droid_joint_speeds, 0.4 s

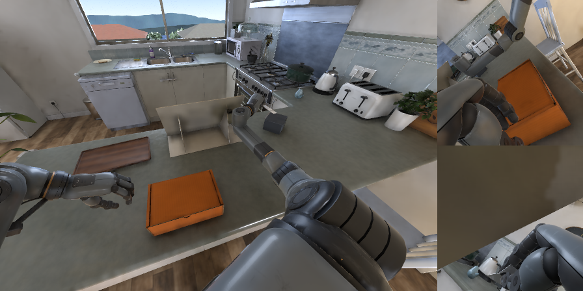R joints 20 43 1 65 -51 -68 89, 583 -710 180, 15 -81 -57, 11 -56 82, 0, tips 17 41 123, 24 53 125, 6 55 124, -14 43 57. L joints 32 36 -19 119 91 -92 -39, 461 48 145, -3 -16 -99, 19 97 -17, 20, tips 17 -28 124, 25 -65 125, 6 -65 124, -14 -66 121. Torso joints 700. Base. Head -38 42. Camera 117 -52 561, 58 -46 -67, -62 -79 0

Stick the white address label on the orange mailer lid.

[-0.72, -0.05, 0.30, 0.91, 0.08, -0.14, -0.21, 1.00, 0.000, 0.000, 0.000, 0.000, 0.000, 0.000, 0.000, 0.000, 0.000, 0.000, 0.000, 0.000, 0.01, 0.00, -0.01, -0.02, 0.00, 0.00, -0.01, 0.79, 0.000, 0.000, 0.000, 0.000, 0.000, 0.000, 0.000, 0.000, 0.000, 0.000, 0.000, 0.000, 0.000, 0.000, 0.000, 0.000, 0.00, 0.00]
